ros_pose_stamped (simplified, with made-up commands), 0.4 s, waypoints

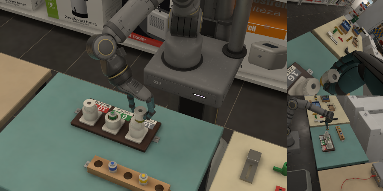R 462 30 975, 1 0 -100, 6 100 0, 26, tips 13 19 104, 18 58 105, 3 58 105. Base. Camera 1153 365 1775, -65 -31 -69, -43 90 0
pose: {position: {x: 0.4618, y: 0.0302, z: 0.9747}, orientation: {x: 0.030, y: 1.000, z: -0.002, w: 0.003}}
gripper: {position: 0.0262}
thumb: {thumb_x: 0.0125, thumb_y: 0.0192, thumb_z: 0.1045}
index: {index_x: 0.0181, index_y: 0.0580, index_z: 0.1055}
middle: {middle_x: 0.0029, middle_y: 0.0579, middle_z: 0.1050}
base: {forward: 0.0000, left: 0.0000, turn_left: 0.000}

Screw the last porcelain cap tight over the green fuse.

pose: {position: {x: 0.4549, y: -0.0401, z: 0.9730}, orientation: {x: -0.359, y: 0.933, z: 0.002, w: -0.001}}
gripper: {position: 0.0116}
thumb: {thumb_x: 0.0141, thumb_y: 0.0398, thumb_z: 0.0989}
index: {index_x: 0.0171, index_y: 0.0449, index_z: 0.1018}
middle: {middle_x: 0.0040, middle_y: 0.0510, middle_z: 0.1031}
base: {forward: 0.0001, left: 0.0000, turn_left: 0.000}
